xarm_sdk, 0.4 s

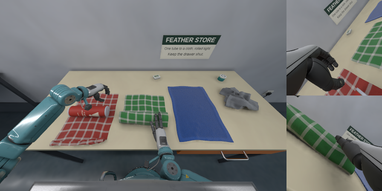R 356 -74 802, 56 10 -82, 83 -7 55, 32, tips 55 104 75, 27 145 95, 5 156 99. L 522 235 928, 24 -11 -97, -88 40 -26, 34, tips 15 -22 124, 21 -72 125, 4 -72 126. Base. Head 0 49. Camera 142 0 1372, 66 0 -75, 0 -100 0
right.set_servo_cartesian([355.9, -74.0, 801.8, 146.1, -7.2, 90.0])
right.set_gripper_position(280)
right.move_thumb(55.3, 103.8, 74.9)
right.move_index(27.1, 145.2, 95.1)
right.move_middle(4.7, 155.6, 99.3)
left.set_servo_cartesian([522.3, 235.3, 927.9, -165.0, 0.1, -114.6])
left.set_gripper_position(304)
left.move_thumb(14.8, -22.4, 124.2)
left.move_index(21.0, -71.7, 125.3)
left.move_middle(4.0, -71.8, 125.5)
base.move(0.0, 0.0, 0.0)
head.move(0.1, 48.8)

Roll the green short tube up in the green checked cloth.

right.set_servo_cartesian([350.8, -73.2, 798.1, 147.0, -7.2, 89.9])
right.set_gripper_position(139)
right.move_thumb(55.3, 103.6, 74.7)
right.move_index(25.8, 139.9, 100.4)
right.move_middle(3.4, 149.6, 106.3)
left.set_servo_cartesian([522.5, 235.3, 927.8, -165.0, 0.1, -114.6])
left.set_gripper_position(307)
left.move_thumb(15.0, -22.1, 124.2)
left.move_index(21.0, -71.9, 125.2)
left.move_middle(4.0, -71.9, 125.5)
